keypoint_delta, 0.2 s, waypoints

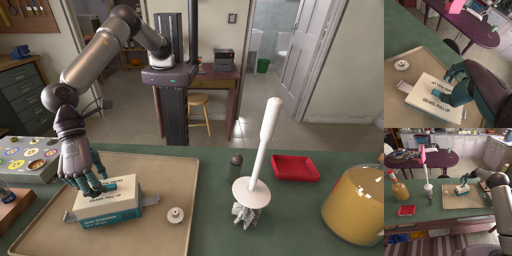R -246 385 312, 20 98 5, 23 0 -97, 32, tips 15 23 125, 24 70 125, 6 70 125, -10 40 66, -22 39 60. Base. Camera 536, -1 57 82, 100 2 0

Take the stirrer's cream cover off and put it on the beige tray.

R499500501501500496499499504t500500500i500500500m500499500r500500500l500501500 B500500500
